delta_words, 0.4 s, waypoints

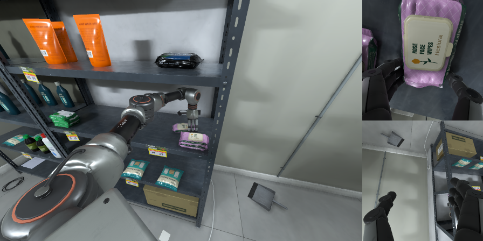R 459 465 -13, -2 60 80, -100 5 -6, 115, tips 0 -67 145, 23 65 146, 0 65 147, -23 65 147. L 73 487 693, 0 100 -1, -6 1 100, 87, tips 0 58 145, 23 -47 146, 0 -47 146, -23 -46 146. Base. Head 39 32. Camera 503, 0 53 85, 100 0 0

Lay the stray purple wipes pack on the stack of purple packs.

R away 1 tipaway 0 close 1t500500500i500500500m500501500r500501500 L left 1 down 4 away 1 tipaway 0 close 26t500484500i500509500m500509500r500509500 B500500500
